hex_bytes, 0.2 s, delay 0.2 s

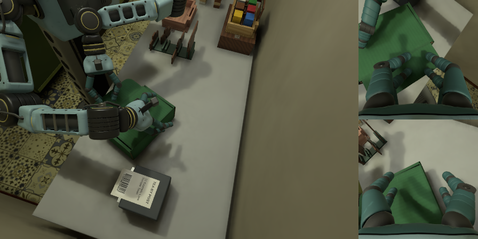R -31 550 335, 50 67 55, 52 28 -81, 94, tips 19 -55 131, 19 55 131, -19 55 131, -19 -55 131. L -198 539 380, 14 80 -59, -94 -9 -34, 26, tips 19 21 132, 19 -21 131, -19 -22 130, -19 21 131. Base. Camera 653, 6 87 49, 100 -7 0

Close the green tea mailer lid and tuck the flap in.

7D67F580E7F0808815267800800800800800800800800800800800800800800800800800800C49800800800800800800800800800800800800800800800
